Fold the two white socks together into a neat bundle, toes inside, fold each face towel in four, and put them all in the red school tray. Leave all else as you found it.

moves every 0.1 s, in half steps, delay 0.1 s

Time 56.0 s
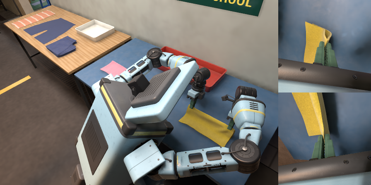C544 R597722392480596481568528568004e576673334 L555722434480596480568528568004e506671494

R540552540489500509500 L538550538491500511500
R532544533491500508500 L534542532492500509500
R524534524492500506500 L524532524492500506500
R512518513 L512518513
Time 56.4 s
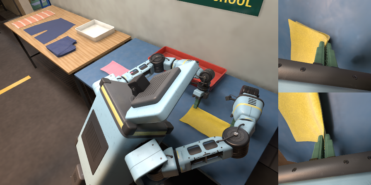C544 R604731400474593474565537566004e575679351 L562732441474593474565537566004e509680492

hold
hold
hold
R500500500499500502500
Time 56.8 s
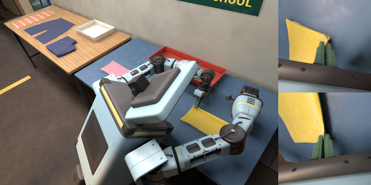C544 R604732400474593474565537566004e575680352 L563732441474593474565537566004e509681492

hold
L500500500
R500500500500500500536 L500500500499500502536
hold
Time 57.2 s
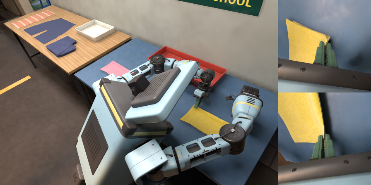C544 R604732400474593474565537566012e574680352 L563733441474593473565537566010e509681492

hold
hold
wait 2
R500498500 L500498500
R505476504 L505476504
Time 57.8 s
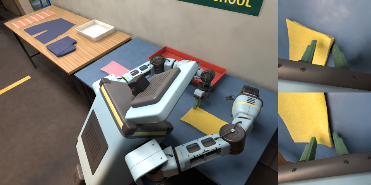C544 R604732400474593473565537566040e574680353 L563733441473593473565538566040e509681492

R509450505500502500500e493474518 L506450511501502498500
R503438484498514496500e496450486 L490438531500512497500
R494440455498530493504e502448439 L467440551500524494503
R483460428498544490500e508464393 L444460562499536492500
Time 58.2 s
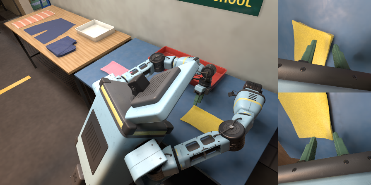C544 R605721398474593475571536560040e574671348 L562722446473593475570537562040e506674495

R473480411499550489505e503472368 L429482568498542490500
R470490403498554487500 L422494573497544492500
R471490401498556487500 L420492574497544492504
R471490401499554489500 L420492574498546490500
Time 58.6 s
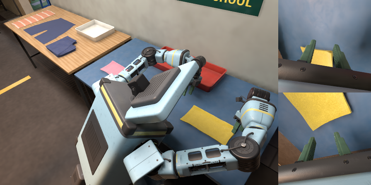C544 R599717379474595484591529528046e573667319 L546718462474595482588531536047e491674511

R471490401499554489504 L422494573498546490500
R471490401498554487500 L422494573499544492500e414498550
R473492400498556487503 L423494574499544492503e410498546
R473492400498556487500 L423492574498546490500e405494540
